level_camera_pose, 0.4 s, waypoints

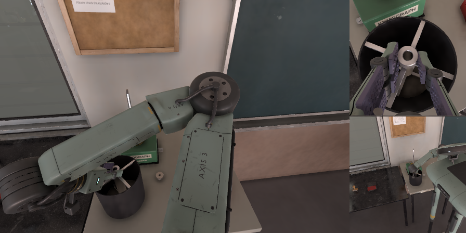R -193 442 314, 23 74 63, 94 -1 -34, 26. Base. Camera 614, 0 59 81, 100 0 0
R452610328523574563594499466026 B500500500

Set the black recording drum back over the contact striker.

R452571335508574567599500488015
